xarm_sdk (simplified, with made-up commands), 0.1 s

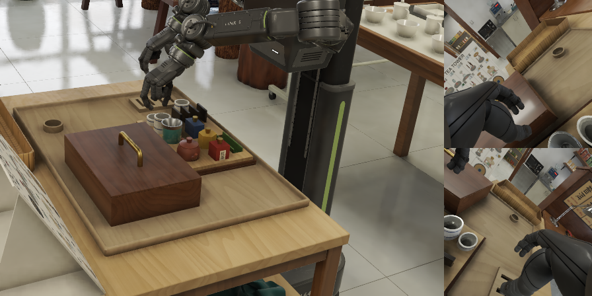R 448 -41 943, 1 1 -100, 98 -17 0, 52, tips 12 7 105, 20 72 105, 5 71 105, -8 33 55, -17 33 50. L 551 171 947, -1 0 -100, -100 2 1, 27, tips 12 -20 105, 20 -59 106, 5 -59 106, -8 -34 55, -18 -33 49. Base. Camera 1219 1521 1614, -48 -75 -46, -86 50 9
right.set_servo_cartesian([447.6, -41.0, 942.7, 179.8, -0.6, 80.0])
right.set_gripper_position(551)
right.move_thumb(12.2, 6.6, 104.9)
right.move_index(19.7, 71.8, 105.2)
right.move_middle(5.4, 71.3, 105.4)
right.move_ring(-7.9, 33.3, 55.0)
right.move_little(-17.5, 32.8, 49.9)
left.set_servo_cartesian([551.1, 171.1, 946.9, 179.5, -0.1, -91.0])
left.set_gripper_position(280)
left.move_thumb(12.5, -19.6, 105.0)
left.move_index(19.9, -58.8, 105.6)
left.move_middle(5.2, -58.7, 105.9)
left.move_ring(-8.1, -33.8, 54.9)
left.move_little(-18.2, -33.0, 49.5)
base.move(0.0, 0.0, 0.0)

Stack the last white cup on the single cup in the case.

right.set_servo_cartesian([392.1, -26.1, 908.3, 179.9, -0.1, 72.0])
right.set_gripper_position(550)
right.move_thumb(12.2, 6.7, 104.9)
right.move_index(19.6, 71.9, 105.1)
right.move_middle(5.4, 71.5, 105.5)
right.move_ring(-8.0, 33.4, 55.0)
right.move_little(-17.3, 32.8, 50.0)
left.set_servo_cartesian([599.7, 218.8, 946.1, 179.9, 0.1, -90.8])
left.move_thumb(12.6, -19.5, 105.0)
left.move_index(19.9, -58.9, 105.5)
left.move_middle(5.2, -58.7, 105.8)
left.move_ring(-8.1, -33.8, 55.1)
left.move_little(-17.8, -33.5, 49.0)
base.move(0.0, 0.2, 0.0)
